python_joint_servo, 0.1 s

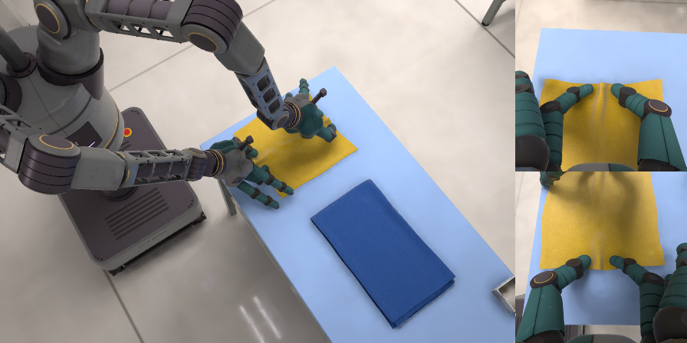R joints -22 85 17 91 -3 -3 27, 483 486 807, -1 62 -78, 100 0 -1, 41, tips 0 -38 231, 37 159 211, 0 31 232, -37 161 210. L joints 23 57 -27 104 64 -28 81, 479 767 807, -1 62 -79, 100 3 1, 39, tips 0 37 231, 37 -156 214, 0 -30 233, -37 -160 211. Torso joints 213. Camera 1093 177 2396, -34 17 -93, 54 84 -5
right.servo_j([-0.393, 1.483, 0.299, 1.593, -0.060, -0.052, 0.463])
right.gripper.move(0.041)
right.move_thumb(0.000, -0.038, 0.231)
right.move_index(0.037, 0.159, 0.211)
right.move_middle(0.000, 0.031, 0.232)
right.move_ring(-0.037, 0.161, 0.210)
left.servo_j([0.398, 0.990, -0.471, 1.819, 1.121, -0.485, 1.421])
left.gripper.move(0.039)
left.move_thumb(0.000, 0.037, 0.231)
left.move_index(0.037, -0.156, 0.214)
left.move_middle(0.000, -0.030, 0.233)
left.move_ring(-0.037, -0.160, 0.211)
torso.move(0.213)

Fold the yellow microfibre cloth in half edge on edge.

right.servo_j([-0.400, 1.491, 0.290, 1.588, -0.058, -0.061, 0.464])
right.gripper.move(0.000)
right.move_thumb(0.000, -0.016, 0.225)
right.move_index(0.037, 0.149, 0.219)
right.move_middle(0.000, 0.002, 0.222)
right.move_ring(-0.037, 0.151, 0.218)
left.servo_j([0.399, 0.999, -0.475, 1.810, 1.135, -0.476, 1.407])
left.gripper.move(0.000)
left.move_thumb(0.000, 0.013, 0.223)
left.move_index(0.037, -0.149, 0.219)
left.move_middle(0.000, 0.002, 0.220)
left.move_ring(-0.037, -0.150, 0.219)
